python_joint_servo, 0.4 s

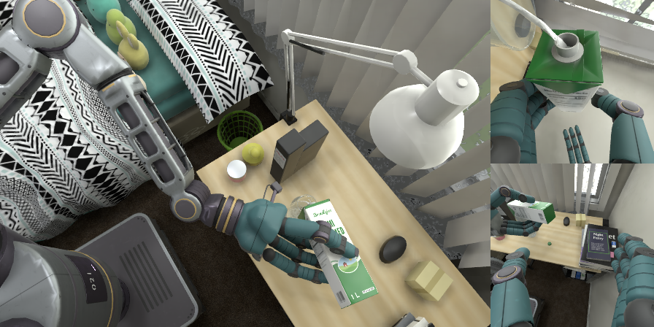R joints 33 -4 -25 128 70 44 -40, 516 -559 1088, 80 17 -57, 21 -98 1, 202, tips 0 -119 232, 37 116 235, 0 116 235, -37 116 235. L joints 17 69 44 116 -26 -42 144, 735 -322 1012, 60 -80 -9, 25 8 97, 61, tips 0 44 231, 37 -39 234, 0 -46 234, -37 -47 235. Torso joints 18. Camera 537 -259 1778, 18 28 -94, 84 -55 0
right.servo_j([0.584, -0.066, -0.442, 2.236, 1.214, 0.769, -0.702])
right.gripper.move(0.202)
right.move_thumb(0.000, -0.119, 0.232)
right.move_index(0.037, 0.116, 0.235)
right.move_middle(0.000, 0.116, 0.235)
right.move_ring(-0.037, 0.116, 0.235)
left.servo_j([0.289, 1.202, 0.770, 2.026, -0.459, -0.737, 2.514])
left.gripper.move(0.061)
left.move_thumb(0.000, 0.044, 0.231)
left.move_index(0.037, -0.039, 0.234)
left.move_middle(0.000, -0.046, 0.234)
left.move_ring(-0.037, -0.047, 0.235)
torso.move(0.018)

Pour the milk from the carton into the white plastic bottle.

right.servo_j([0.585, -0.065, -0.443, 2.237, 1.216, 0.770, -0.705])
left.servo_j([0.293, 1.221, 0.774, 2.025, -0.475, -0.772, 2.526])
left.gripper.move(0.047)
left.move_thumb(0.000, 0.029, 0.228)
left.move_index(0.037, -0.033, 0.233)
left.move_middle(0.000, -0.035, 0.232)
left.move_ring(-0.037, -0.038, 0.233)
